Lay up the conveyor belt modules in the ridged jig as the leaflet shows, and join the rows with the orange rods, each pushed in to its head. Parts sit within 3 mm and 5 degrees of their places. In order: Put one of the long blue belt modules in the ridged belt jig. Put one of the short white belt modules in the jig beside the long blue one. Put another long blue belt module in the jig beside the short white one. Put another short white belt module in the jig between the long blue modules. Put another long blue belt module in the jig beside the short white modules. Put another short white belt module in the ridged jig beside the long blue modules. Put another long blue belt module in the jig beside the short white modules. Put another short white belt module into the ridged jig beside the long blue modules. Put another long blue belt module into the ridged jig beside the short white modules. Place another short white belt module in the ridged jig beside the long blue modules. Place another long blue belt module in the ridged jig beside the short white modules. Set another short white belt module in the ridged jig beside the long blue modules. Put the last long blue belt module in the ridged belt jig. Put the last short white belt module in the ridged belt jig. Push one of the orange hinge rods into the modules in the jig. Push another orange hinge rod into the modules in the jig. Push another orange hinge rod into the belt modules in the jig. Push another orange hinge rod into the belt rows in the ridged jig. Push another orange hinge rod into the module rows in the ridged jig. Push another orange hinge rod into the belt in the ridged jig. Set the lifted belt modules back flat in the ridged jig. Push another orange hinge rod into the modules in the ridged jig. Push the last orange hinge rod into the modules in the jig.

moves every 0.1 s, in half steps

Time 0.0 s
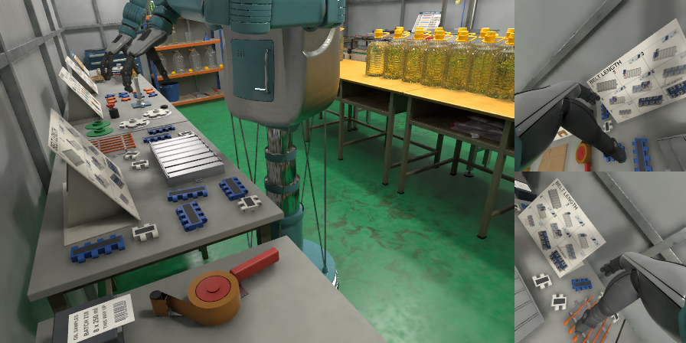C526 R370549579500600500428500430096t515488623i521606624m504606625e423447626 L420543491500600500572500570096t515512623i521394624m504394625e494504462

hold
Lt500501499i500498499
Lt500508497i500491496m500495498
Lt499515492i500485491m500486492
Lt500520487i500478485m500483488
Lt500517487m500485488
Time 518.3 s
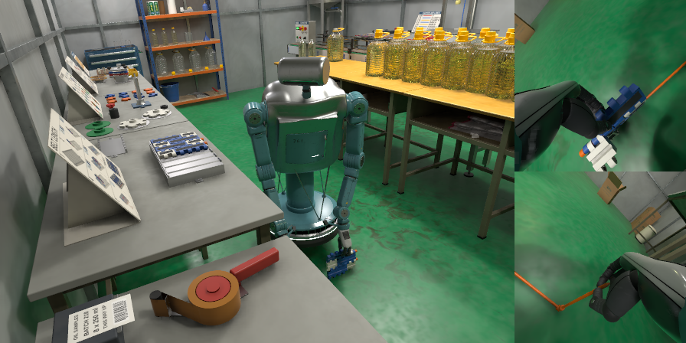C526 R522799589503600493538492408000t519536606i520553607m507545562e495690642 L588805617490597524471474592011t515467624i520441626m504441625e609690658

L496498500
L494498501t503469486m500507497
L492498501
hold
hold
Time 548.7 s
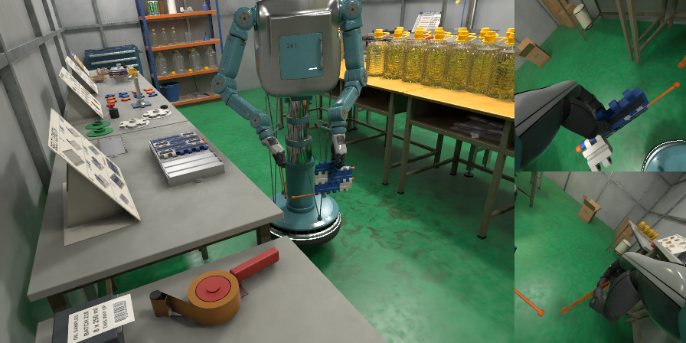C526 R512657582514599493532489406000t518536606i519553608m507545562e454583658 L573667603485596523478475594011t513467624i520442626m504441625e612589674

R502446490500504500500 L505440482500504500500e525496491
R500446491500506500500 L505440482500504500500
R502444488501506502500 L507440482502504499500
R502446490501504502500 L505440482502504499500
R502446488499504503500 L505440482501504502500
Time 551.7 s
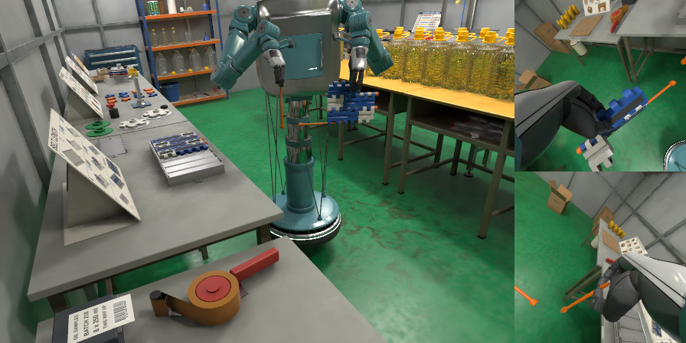C526 R514569566502600491509491401000t518536606i519553608m507545562e459566625 L582575575490596526500474597011t514467624i520442626m504441625e625565633

R498472494 L504464489e520462476
R500480496 L501474493e517472484
R501486497 L500482496e513480490
hold
L500494500
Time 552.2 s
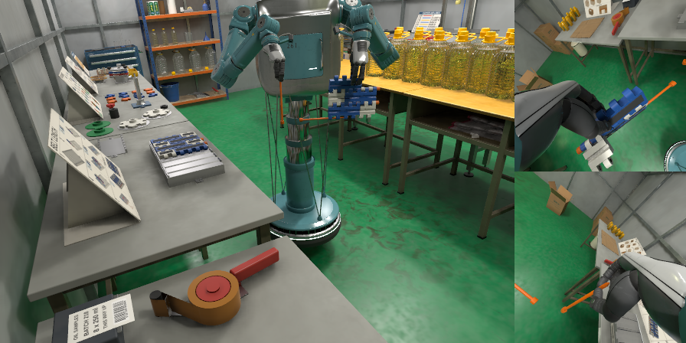C526 R514565565502600491509491401000t518536606i519553608m507545562e460564622 L583570574490596526500474597011t514467624i520442626m504441625e629559629

hold
hold
hold
hold
B502499496
B505496488
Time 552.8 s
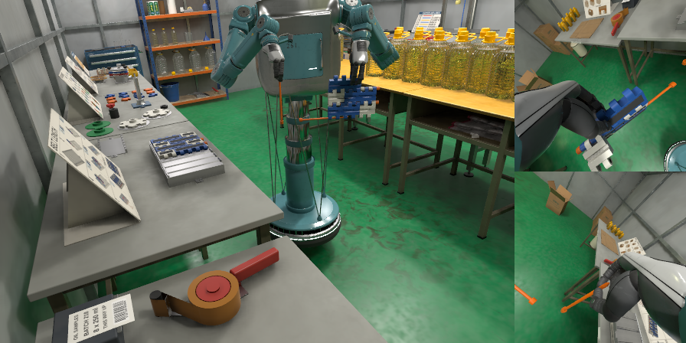C526 R513565565502600491508491401000t518536606i519553608m507545562e460564622 L582570573490596526500474597011t514467624i520442626m504441625e628559628

B507493480
Lt508468485 B510491472
B513489464
B516487457
B518485450
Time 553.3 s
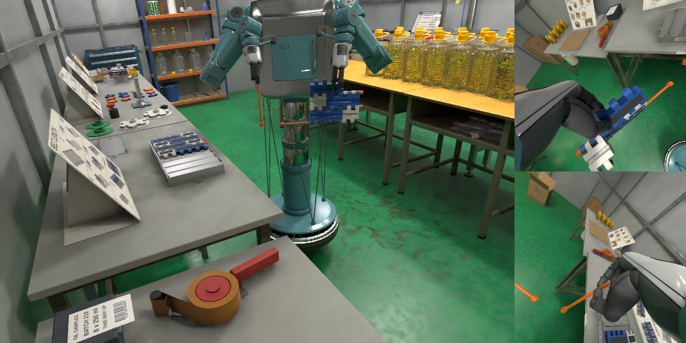C526 R491565563501600491495491401000t518536606i519553608m507545562e447564626 L560570562494596527513474596011t516467624i520442626m504441624e615559612

B520482444
B522480438
B524479433
B525478429
B526476426
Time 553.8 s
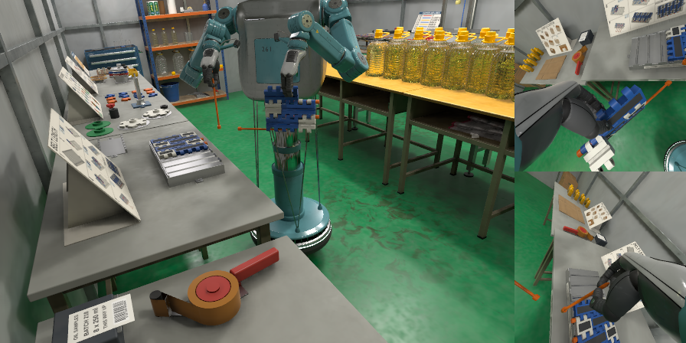C526 R449566567499600491470491405000t518536606i519553608m507545562e424564638 L516570548501596528537474589011t516467624i520441626m504441624e583559584

B527475423
B528474421
B529474420
B528474419
B528474420
